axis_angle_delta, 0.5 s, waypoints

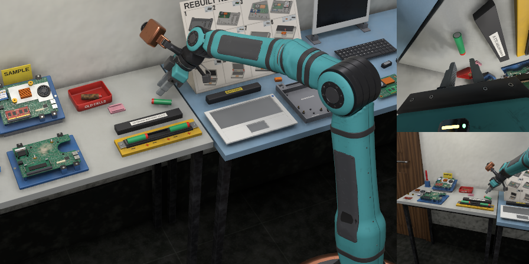R 837 -167 66, 51 27 -82, -49 87 -2, 32. Camera -93 1209 1351, 37 -65 -66, -85 -52 4

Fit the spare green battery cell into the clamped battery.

position: -1.3 -0.7 0.0; rotation: 0.63 0.73 -0.26 0.9
